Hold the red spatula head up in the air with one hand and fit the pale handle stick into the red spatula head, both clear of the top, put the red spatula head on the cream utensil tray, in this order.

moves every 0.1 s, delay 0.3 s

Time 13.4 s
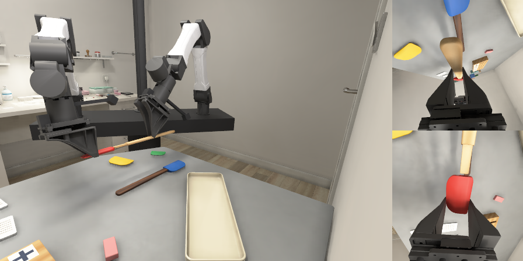C517 R436560375518597484574476437045 L466557407465569437573477435019

R509494504500498499500 L501502497499499500500
R511494506500497499500 L501501496
R513494507
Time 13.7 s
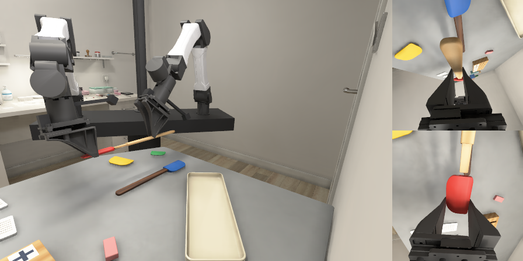C517 R436560375518597484574476437045 L466557407465570437573478435019

R512494506499497499500
hold
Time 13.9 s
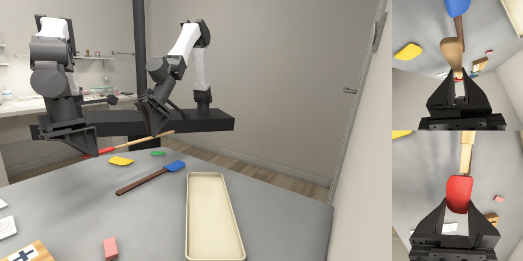C517 R436560375518597484574476437045 L466557407465569437573478435019

hold
hold
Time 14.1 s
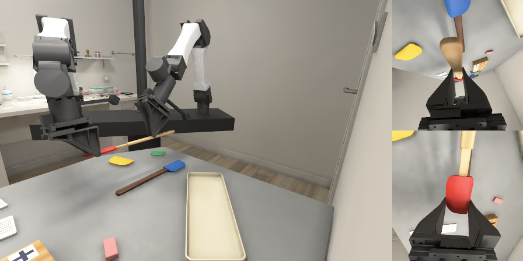C517 R437560376517597484575477438046 L466557407466570437573478435019

R499495498499499499490 L500502497500499501500
R490496492499501499500 L500502498501498502500
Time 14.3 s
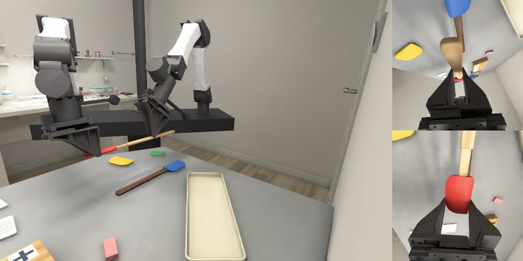C517 R437560376517597484575477438047 L466557407466570437573478436019

R487496491
hold
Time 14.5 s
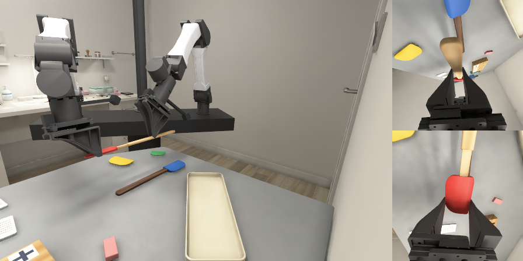C517 R438560376517597484575477438048 L466557407466570437573477436019

hold
R497496497
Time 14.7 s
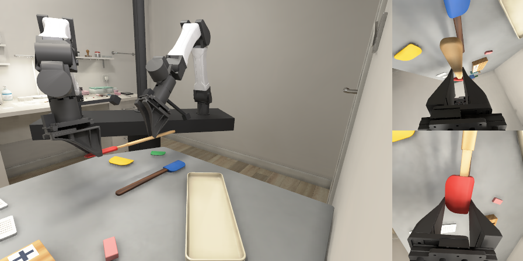C517 R437560376517597484575477438048 L466557407466570437573477436019

R506495502499497499500 L500502498
R513495506499495499500
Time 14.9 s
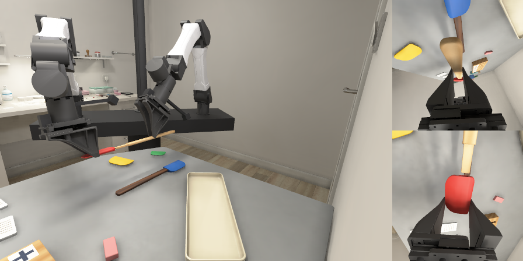C517 R435560374517597484574477437048 L466557407466570437574478436019

R516495508
R517495508499495499500
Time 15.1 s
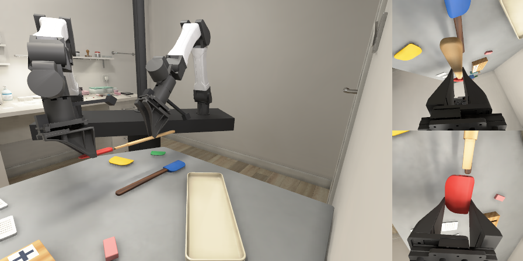C517 R435560374517597484574477437049 L466557407466570437574478436019

R515494507499495499500
hold
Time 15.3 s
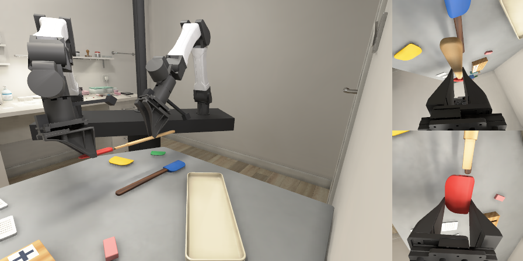C517 R435560375517597484574477437049 L466557407466570437574478436019

hold
hold
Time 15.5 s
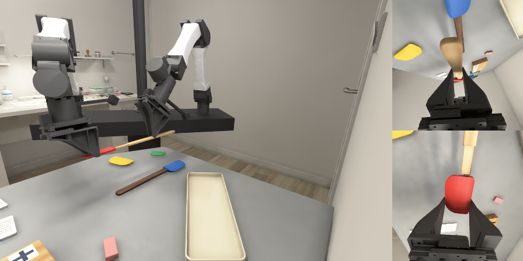C517 R438560376517597484576477439049 L466557407466570437574478436019

hold
R506494503501498498500 L496498493498499502500
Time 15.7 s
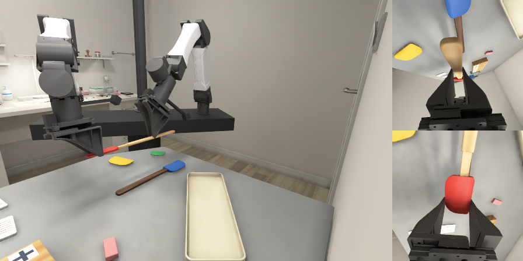C517 R438560376517597484576477439049 L466557407466570437574478436019

R510494509504497497500 L489490485494500503500
R514493515506497495500 L483484478491501505500
R517493520507496494500 L477479472488502506500
R519495525509495494500 L473475467487502507500
R522495531511494493500 L468470463484503509500
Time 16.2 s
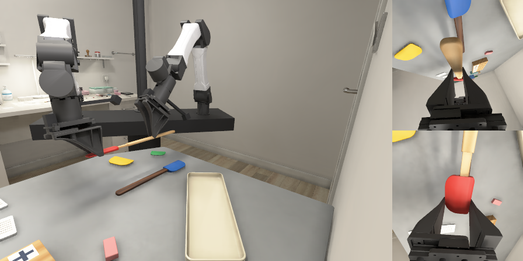C517 R438560377518597485576477439049 L465557407466569437574478436019

R526494537513492492500 L462462459481503511500
R532493546516491490500 L456453455478504513500
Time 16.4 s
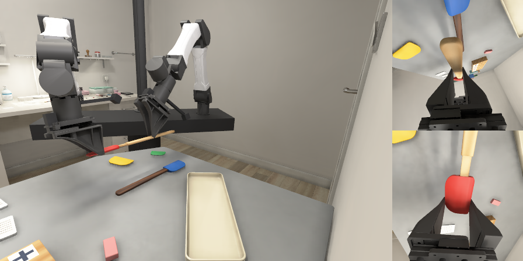C517 R439560377518597485576476440049 L465557406465569436573478436019

R538491556519489488500 L449443450474505516500
R544489566523487486500 L442430445470507519500
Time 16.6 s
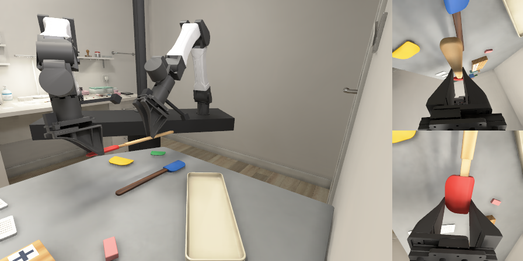C517 R439560377518597485576476439049 L464557405465568436573477436019

R551486578527485483500 L434415441465509523500
R558483594533483480500 L424397437459511527500
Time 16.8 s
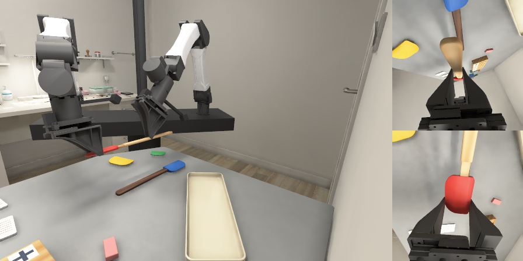C517 R439560377518597485576477439049 L462557404465568435573477436019

R562481602536481479500 L421388437456513529500
R561481602 L423388440456513529500
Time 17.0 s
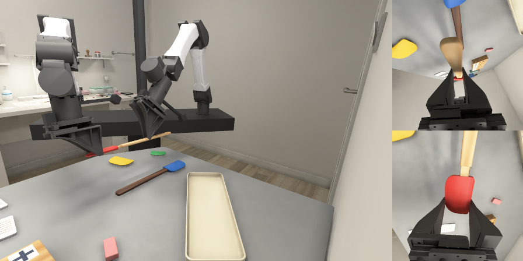C517 R439560377518597485576477439049 L461557402465568435573476436019

R559481598
L428389444
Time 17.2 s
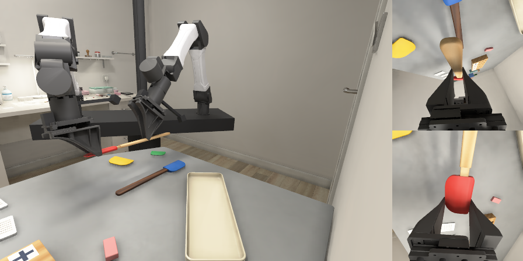C517 R439560377518597485576477440049 L460556401465567434573476436019

R556482593533483481500 L431395445459512527500
R552484585530484482500 L436405448462511524500
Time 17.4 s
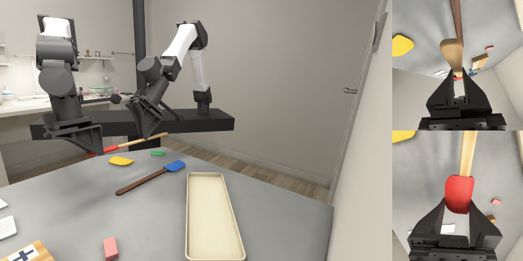C517 R439560377518597486576477440049 L459556401465567434574476437019

R548486577527486484500 L442415451466509522500
R543488568524487485500 L448425454469508520500
R539490560521488487500 L453435458473507517500
R534491552518490489500 L459445462476505515500
R530492544515491490500 L465454466480504513500
R525494535513493492500 L471463470483503510500
R521495527510494493500 L477472475487501508500
R515495519507496495500 L483481480491500505500
R510496511504497496500 L489489485494499503500
R505496503501499498500 L495497491498498501500
R499497496499501500500 L502505497501497498500
R493497488496502502500 L508512503505496496500
R487497480494504503500 L514519510508495494500
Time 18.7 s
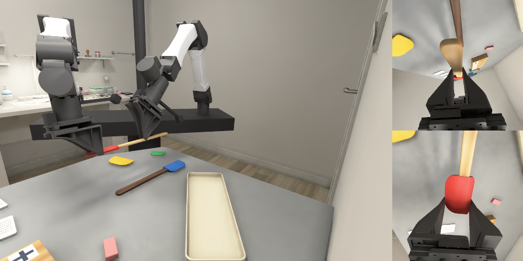C517 R437560376517597484575477439049 L461557401467568435574476437019

R481497472491506505500 L521526516512494491500
R481496470490506506500 L523529519513494490500
L523529520513494490500
R488496478493504504500 L516523514510495492500
R499497492497501501500 L504511503504497497500
R504497499500499499500 L499505498501498499500
R504497501 L498505497
L499505497501498499500
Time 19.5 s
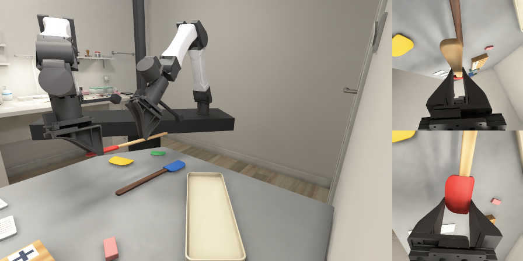C517 R437560375517597483575476439049 L461557401467568434574475437019

hold
hold
R501498499500500500523
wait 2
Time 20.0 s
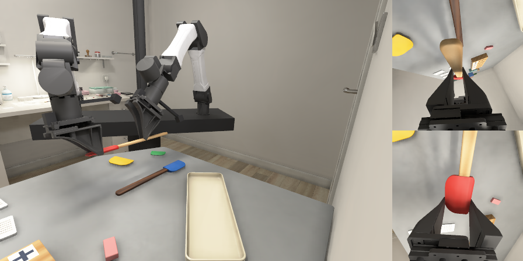C517 R438560376518597484576476439049 L460557401466567434574475437019

hold
R499489498499500499500 L500499495499498500500
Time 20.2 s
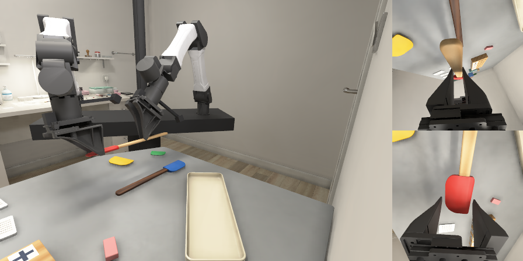C517 R438560376518597484576476439072 L460557401467568434574475437019

R496474497498500498500 L500495494498499501500
R492460497 L500493493497500502500
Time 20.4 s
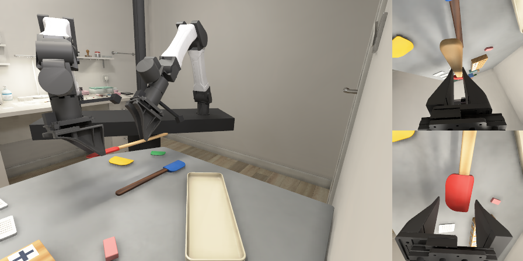C517 R438560376518597484576476439072 L460557401467568435574475437019

R489447497 L500493493
R488442497497499497500 L504494490498498502500
R489447499 L513497485499494502500
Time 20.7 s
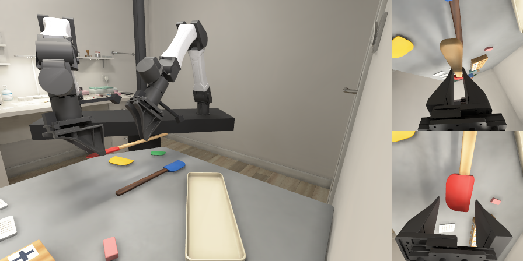C517 R437559376517597484576477439072 L461557401467568434574475437019

R489457501496497497500 L526499477500488503500
R488469500494495498500 L540500467501482505500
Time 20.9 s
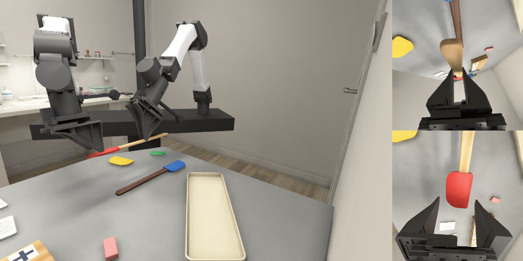C517 R436554375517597484575476438072 L461557401467568434574475437019

R484478495492494499500 L550501459502477507500
R477484491489492500500 L556504457503474509500
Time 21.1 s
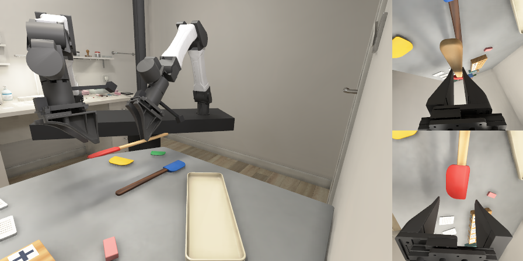C517 R435548374518597482575475439072 L463557400468568434575475439019

R472488487486491501500 L559507459504472509500
R470490483484490501500 L558510462504472509500
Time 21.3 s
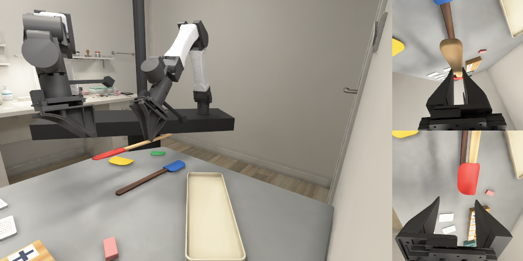C517 R434546374519596481576473441072 L469557394473567431581477446019

R471489479482489501500 L557513463504472509500
R473487477480489501500 L557516463504472510500
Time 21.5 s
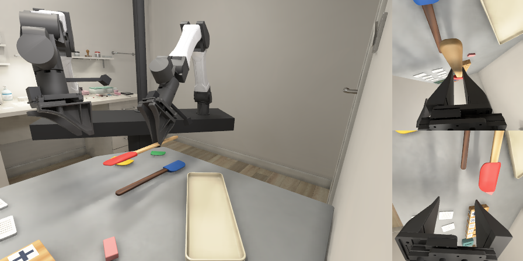C517 R430546374519596479578473443072 L478557388478566429588481456019

R474486475480488501500 L558518462504472510500
R474486476480488502500 L560519463504471510500
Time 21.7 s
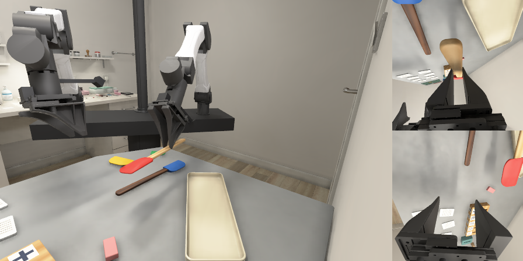C517 R426547373519595476580471447072 L486558383484567427593485466019

R475486476481489502500 L557518465504472509500
R477487478482490503500 L551517470504475508500
